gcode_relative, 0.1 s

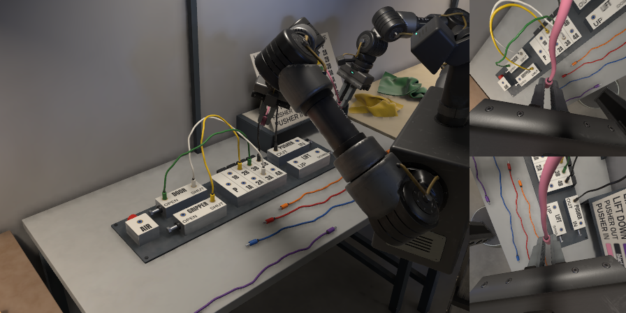R 423 -395 291, 28 22 -93, 89 -43 16, 12. L 539 -69 342, 29 -6 -95, -92 -31 -26, 12. Base. Camera -39 1066 1002, 44 -73 -53, -86 -51 0

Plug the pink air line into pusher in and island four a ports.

T1 G91 G1 X1.8 Y-1.3 Z0.0 A0.2 B-0.1 C-0.3 S0.0
T2 G91 G1 X-0.5 Y-2.5 Z-1.7 A-0.3 B-0.1 C0.3 S0.0
